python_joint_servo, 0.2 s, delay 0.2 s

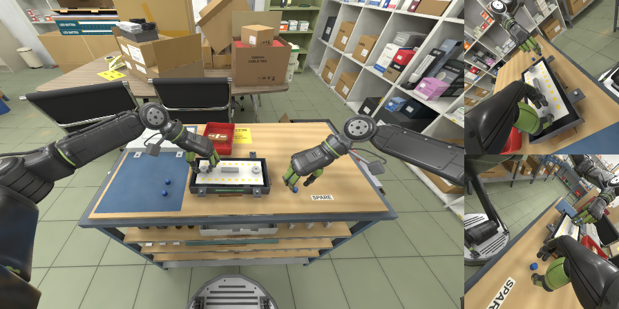R joints 83 64 -88 105 119 -68 -65, 398 -216 52, 0 0 -100, -16 99 0, 35, tips 15 22 125, 23 71 126, 6 72 126, -10 40 66, -21 39 60. L joints 75 43 -74 100 103 -67 -37, 451 93 70, -1 -1 -100, -3 100 -1, 20, tips 25 -28 123, 25 -61 125, 5 -66 125, -10 -43 56, -22 -42 51. Torso joints 378. Base. Head 0 46. Camera 103 -1 498, 69 0 -72, 0 -100 0
right.servo_j([1.448, 1.114, -1.539, 1.839, 2.077, -1.190, -1.136])
right.gripper.move(0.035)
right.move_thumb(0.015, 0.022, 0.125)
right.move_index(0.023, 0.071, 0.126)
right.move_middle(0.006, 0.072, 0.126)
right.move_ring(-0.010, 0.040, 0.066)
right.move_little(-0.021, 0.039, 0.060)
left.servo_j([1.317, 0.758, -1.290, 1.739, 1.794, -1.172, -0.648])
left.gripper.move(0.020)
left.move_thumb(0.025, -0.028, 0.123)
left.move_index(0.025, -0.061, 0.125)
left.move_middle(0.005, -0.066, 0.125)
left.move_ring(-0.010, -0.043, 0.056)
left.move_little(-0.022, -0.042, 0.051)
torso.move(0.378)
base.move(0.000, 0.000, 0.000)
head.move(-0.002, 0.803)

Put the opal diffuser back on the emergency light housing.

right.servo_j([1.446, 1.119, -1.538, 1.843, 2.075, -1.186, -1.137])
right.move_thumb(0.015, 0.022, 0.124)
right.move_index(0.023, 0.072, 0.125)
right.move_middle(0.006, 0.072, 0.125)
right.move_ring(-0.010, 0.041, 0.067)
left.servo_j([1.411, 0.811, -1.300, 1.724, 1.783, -1.162, -0.492])
left.gripper.move(0.047)
left.move_thumb(0.015, -0.016, 0.124)
left.move_index(0.023, -0.078, 0.125)
left.move_middle(0.006, -0.078, 0.125)
left.move_ring(-0.010, -0.041, 0.063)
left.move_little(-0.021, -0.039, 0.057)
